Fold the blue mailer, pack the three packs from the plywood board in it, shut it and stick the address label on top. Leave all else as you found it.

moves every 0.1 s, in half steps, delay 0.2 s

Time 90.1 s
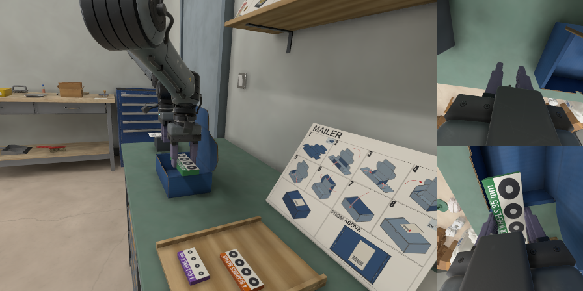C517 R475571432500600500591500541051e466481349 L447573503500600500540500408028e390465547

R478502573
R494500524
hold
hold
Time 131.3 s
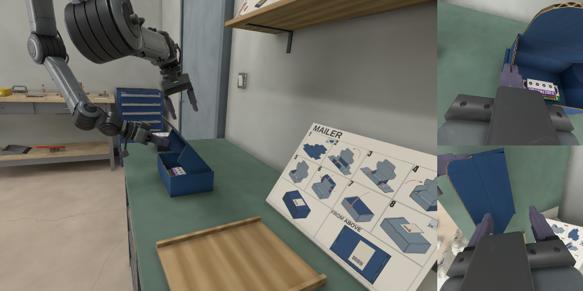C517 R473535458532594513587466536070e451484361 L454568478584538538541498409002e349488474

R475532490
R476536491
R481542492
R488546495
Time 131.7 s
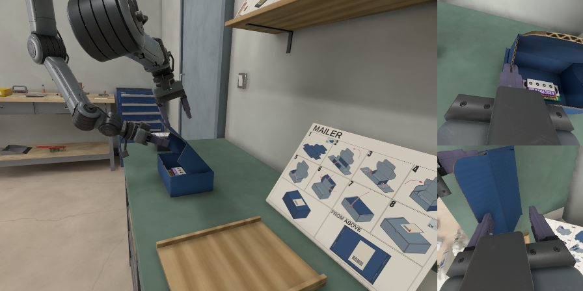C517 R468541456532594513586466537069e453483359 L454569478585538538541498409002e349488474

R494544498
R497530500
hold
hold
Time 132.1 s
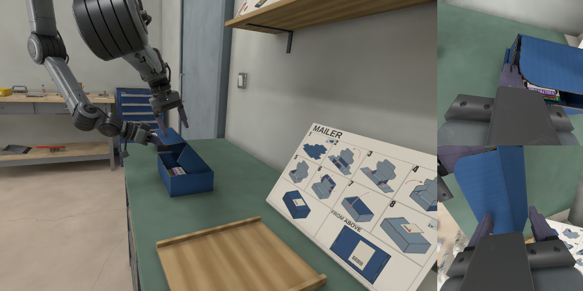C517 R466551455532594513586466537069e455482359 L454569478585537538541498409002e350488474

hold
L500498500500500500518
hold
hold
hold
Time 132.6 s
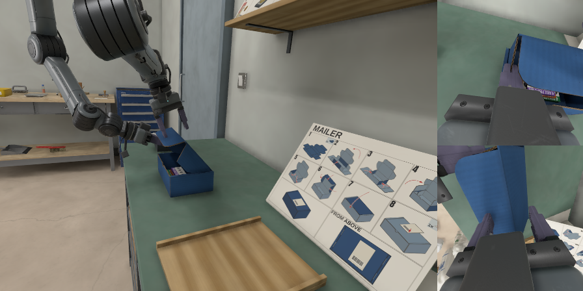C517 R466551455532594513586466537069e455482359 L454569478585537538541498409002e350488474

hold
hold
L486496499e488500511
L462484492e465496518
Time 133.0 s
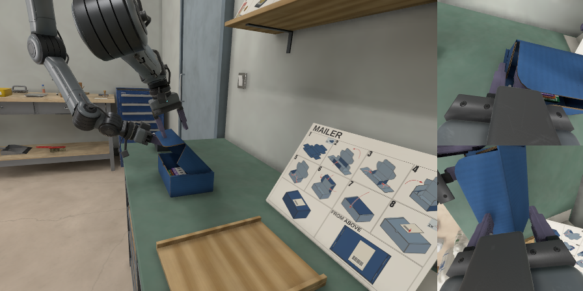C517 R465551455531594513586466537070e455483359 L454568478585537538541498409020e350488474

L450476510e448492532
L455474548e447486555
L476484566491502511525e456480575
L501504543476508529500e472474584
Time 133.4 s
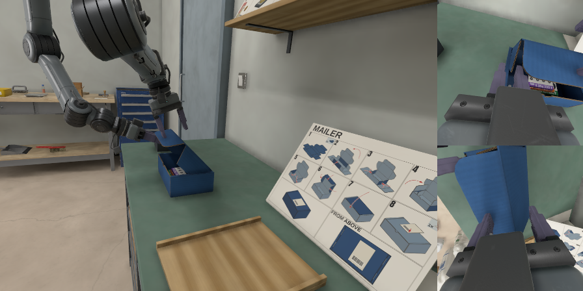C517 R465551455531594513586466537070e455483359 L448565478585537537541498409020e343487478

L517518520466512542500e491472583
L520522514463512545500e506472578
L517520511462514546500
L515518510462514546500
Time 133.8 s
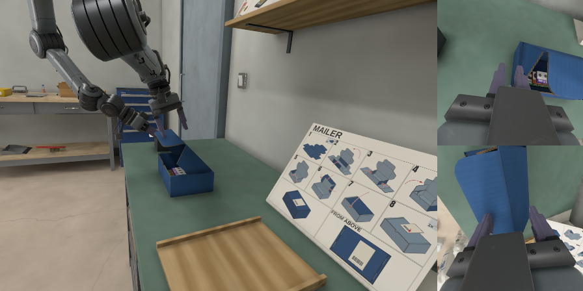C517 R465551455531594513586466537070e455483359 L447566488575562523537489408028e336482495

L514516511465514546500e556484546
L511516509465514546500e577490535
L511516509462512546500e598494519
L507516504461512548500
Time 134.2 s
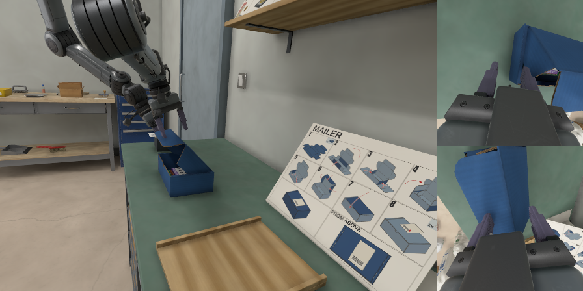C517 R465551455531594513586466537070e455483359 L450570490551586497534477409045e344478507

L513514500464512543500
L528522497476508529500
L542534493486504517500
L538532492491502511500
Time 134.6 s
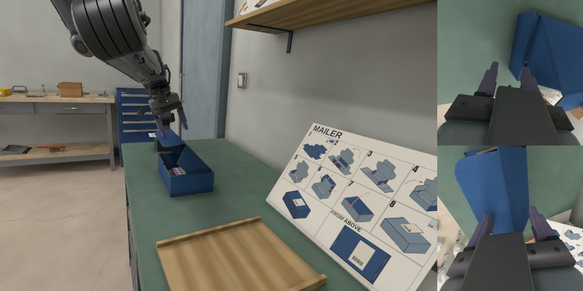C517 R465551455531594513586466537070e455483359 L452573492521593471536465413045e367476509

L521514497
L504504501
L497502500
hold
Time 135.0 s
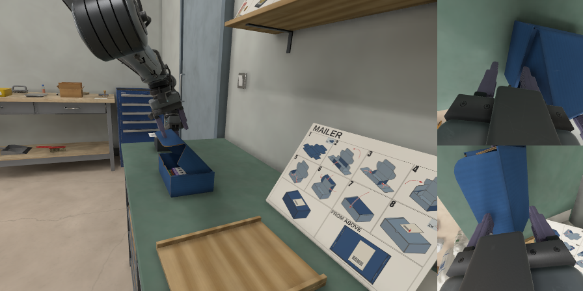C517 R466551455531594513586466537070e455483359 L459578491515593465537462415045e388472504

hold
L503510500500502500500
L506518499
L506516499
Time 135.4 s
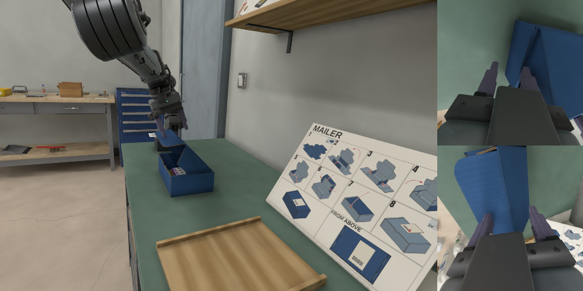C517 R465551455531594513586466537070e455483359 L458579491515593466537463415045e388472504

R501504498 L502514501
R501520498 L500516500
R501536498501502498500 L501518498
R506540499 L500516500
